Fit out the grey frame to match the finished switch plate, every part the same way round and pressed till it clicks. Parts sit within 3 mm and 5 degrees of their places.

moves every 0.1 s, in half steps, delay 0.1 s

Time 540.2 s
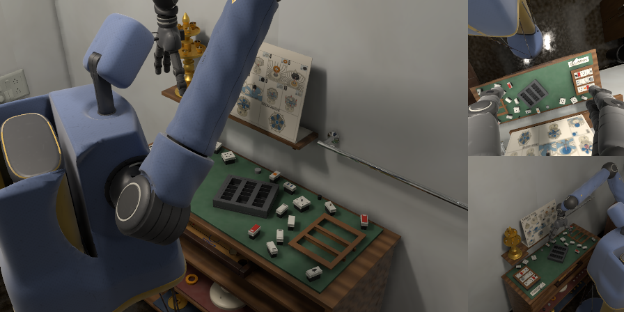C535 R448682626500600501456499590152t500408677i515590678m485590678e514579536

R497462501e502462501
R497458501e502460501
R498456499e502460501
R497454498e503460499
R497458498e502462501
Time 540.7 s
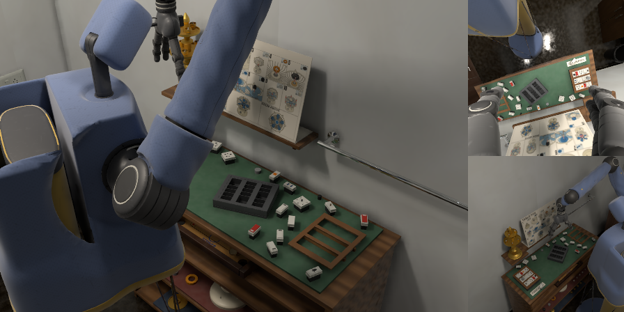C535 R448671626500600501456499590152t500408677i515590678m485590678e514567536

R498460499e502462501
R497460501e502462501
R497460501e502462501
R497460498e502462501
R497458498e503460499
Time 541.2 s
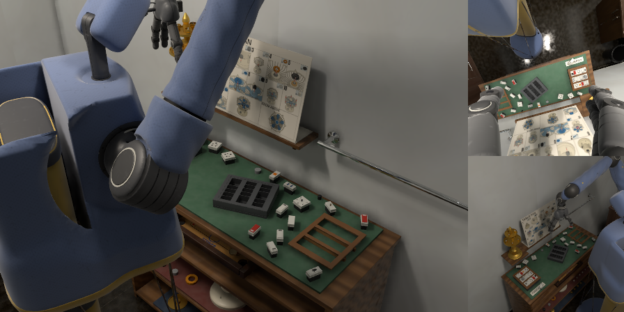C535 R448662626500600501456499590152t500408677i515590678m485590678e513559536

R498458499e502460501
R497456501e502460501
R496456500e502460501
R497456498e503460499
R498458499e503460499
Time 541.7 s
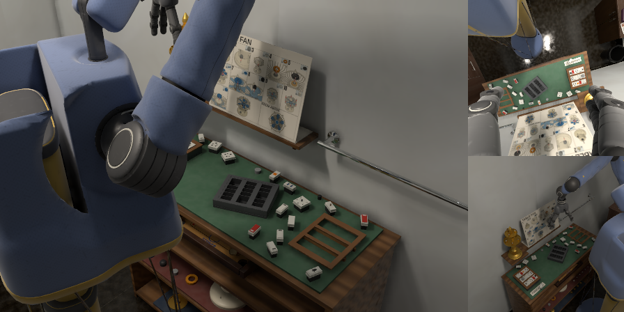C535 R448649626500600501456499590152t500408677i515590678m485590678e514545536

R498458499e502462501
R496458500e502462501
R496460500e502462501
R498462499e503462502
R498466499e505464503
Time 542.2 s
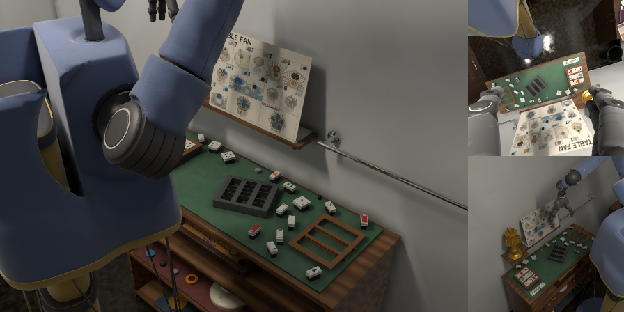C535 R448639626500600501456499590152t500408677i515590678m485590678e513536536

R497474498e505472503
R497482498e503482502
R497486501e502490501
hold
hold
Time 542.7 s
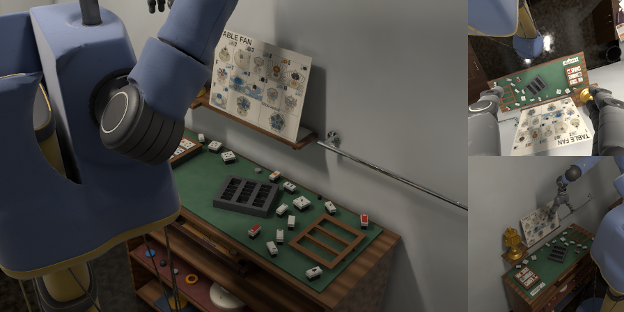C535 R448633626500600501456499590152t500408677i515590678m485590678e514529537

R497498498
hold
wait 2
B498503502
B493510507
B487518512
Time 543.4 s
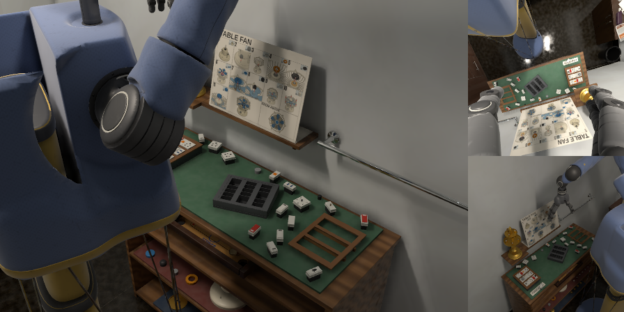C535 R447633626499600501455499589152t500408677i515590678m485590678e512529539

B481525517
B476532521
B472538525
B468543529
B464547532
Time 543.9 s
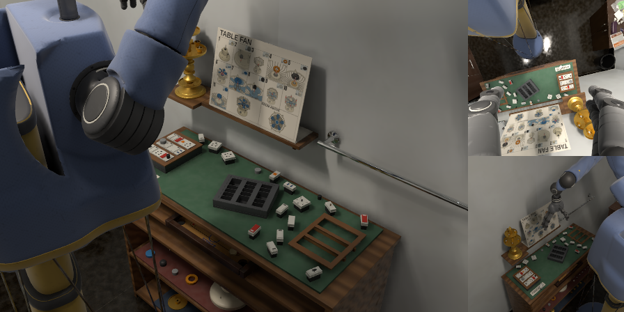C535 R422633637500600501449499586152t500408677i515590678m485590678e494529553

B462550534
B460553536
B459554537
B458555537
B460553536
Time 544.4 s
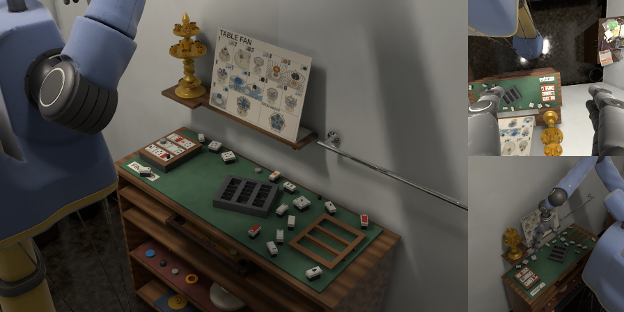C535 R374633652499600501439499579152t500408677i515590678m485590678e457529578

B461551535
B464547532
B467544529
B471539526
B476532522
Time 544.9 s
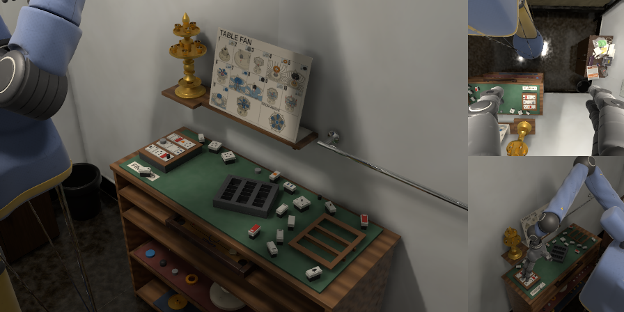C535 R325633661500600500429500570152t500408677i515590678m485590678e417529598

B480526518
B486519513
B492511507
hold
hold
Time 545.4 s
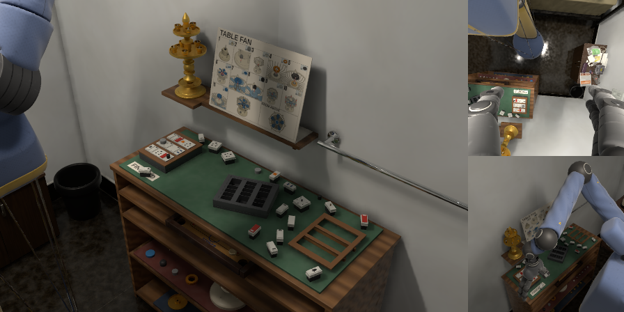C535 R301633663500600500425500566152t500408677i515590678m485590678e398529605

hold
hold
hold
hold
hold
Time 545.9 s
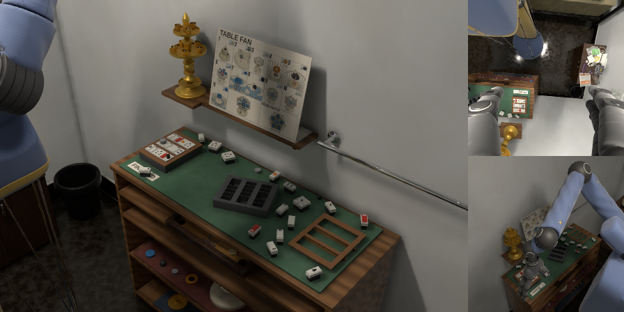C535 R302633663499600500425499566152t500408677i515590678m485590678e398529606

hold
hold
hold
R508514498t500506500i500494500m500494500
R523534498500498500500t500512500i500488500m500488500
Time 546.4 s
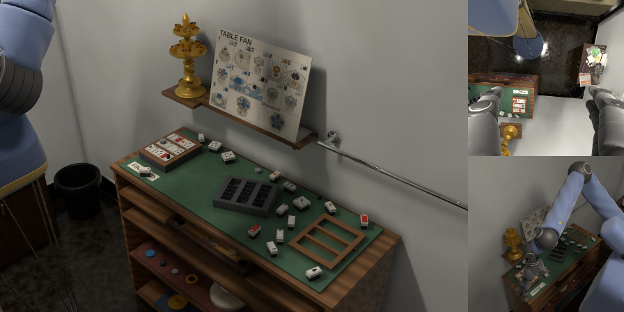C535 R302633663499600500425499566152t500408677i515590678m485590678e398529606

R540560499500496500500t500511500i500489500m500489500
R558580501500494500500t500510499i500490499m500490499e557538519
R567590502500492500500t500507499i500489499m500489499e562542517
R568596500500490500500t500506500i500489500m500489500e562546517
R568598500500490500500t500506500i500488500m500488500e562550517
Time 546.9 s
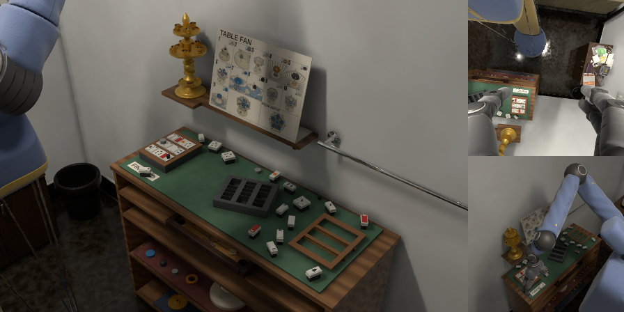C535 R315651664499600500422499563127t500424677i515573678m485573678e410538610

R568600500502490501500t500507500i500487500m500487500e562552517
R568598500503490499500t500508500i500488500m500488500e559552515
R570600501501488498500t500508500i500488500m500488500e557554514
R570600501500488500500t500508500i500488500m500488500e553556514
R570598501500488500500t500509500i500488500m500488500e555556510
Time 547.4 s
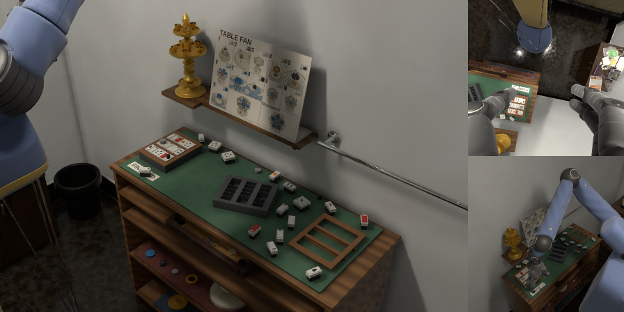C535 R335679664499600500416499554098t500434677i515555678m485555678e425552615

R568596500500488500500t500510500i500495500m500495500e550558510
R567598502501486498500t500510500i500495500m500495500e549560509
R569598503503486499500t500509500i500496500m500496500e548562506
R567598502502488501500i500499500m500499500e546562505
R569600503500488500500t500510499i500491499m500491499
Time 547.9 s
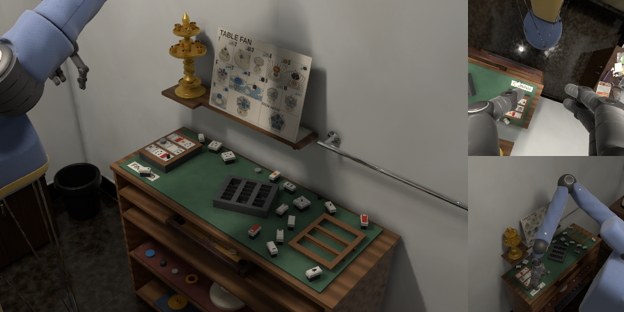C535 R355707665498600500410498543073t500448677i515544678m485544678e439568617

R569600503501486498500t500503500i500499500m500499500
R569598503503486499500t500503500i500498500m500498500e542566500
R567596502503488499500t500501500i500503500m500503500e542564497
R567598502501488498500t500502500i500502500m500502500e542568497
R567598502500488500500e537570497
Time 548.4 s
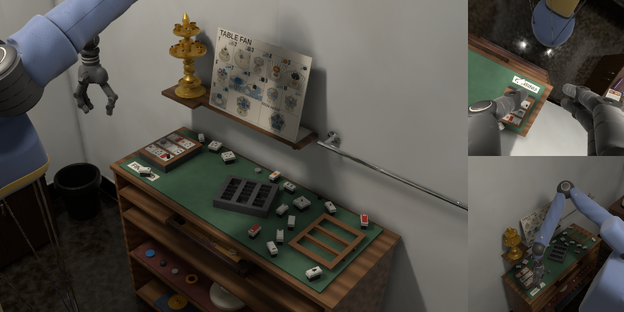C535 R375735666498600500405498532063t500455676i515540678m485540678e451586618

R569598503502488501500e537568493
R569598503503490499500e536568492
R569600503503490499500e533572492
R567598502503490499500e536576487
R559592504501492498500e552606473
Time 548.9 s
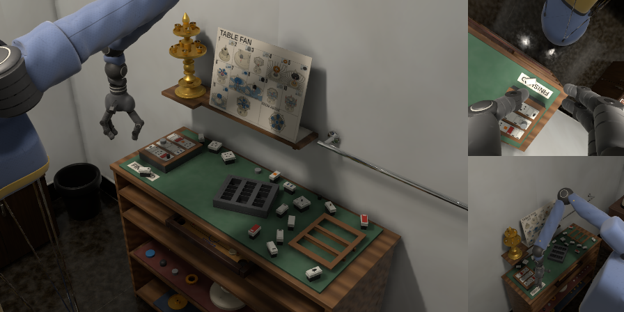C535 R397766667497600500402497520063t500456676i515542678m485542678e463609616

R548590502501494498500e559640461
R532578501502496501500
R519564500503496499500e530602471
R506544501e522584480
R498530499e512556484
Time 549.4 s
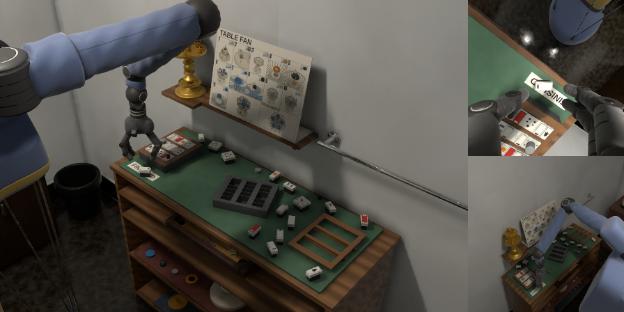C535 R408788667497600500401497515063t500456676i515542678m485542678e473638608

R496512502e507536488
R496504500500500500500e507528488
R498500499e505518491
hold
hold
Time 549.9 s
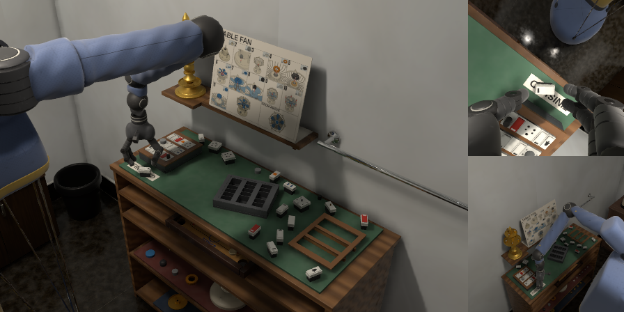C535 R408791668497600500401497515063t500456676i515542678m485542678e475643606

hold
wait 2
R494496501
hold
R496496500
hold
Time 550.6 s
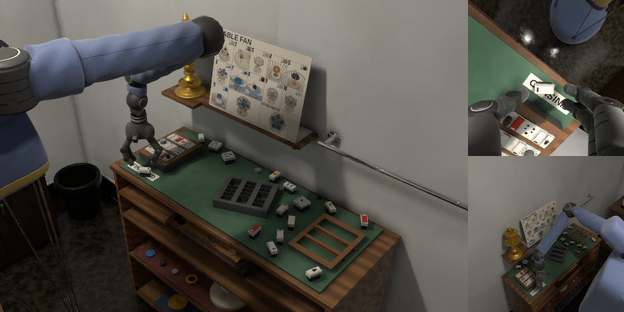C535 R408791668497600500401497515063t500456676i515542678m485542678e474643606

hold
R510488492500496500500t500502500i500498500m500498500
R528480482500490500500t500511500i500489500m500489500
R555482464501482498500t500512500i500488500m500488500
R583488446501472498500t500507500i500494500m500494500e545470439
R600492437500462500500t500510498i500493499m500493499e552462427
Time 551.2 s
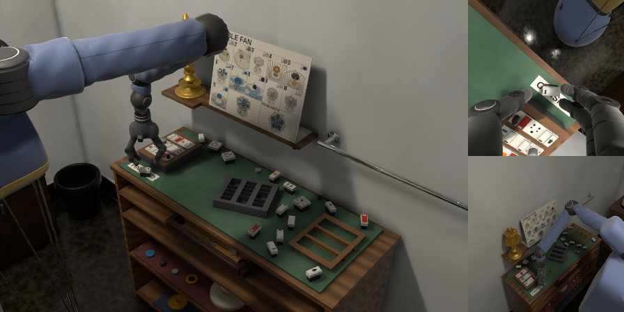C535 R417788662498600501400498504044t500466677i515532678m485532678e482637597

R604496435500456500500t500503500i500497500m500497500e550466423
R605498433500450500500t500511497i500491498m500491498e544468421
R607494434501446498500t500524491i500481494m500481494e539458425
R601500431499444497500t500498501i500501501m500501501
R605494436501444498500
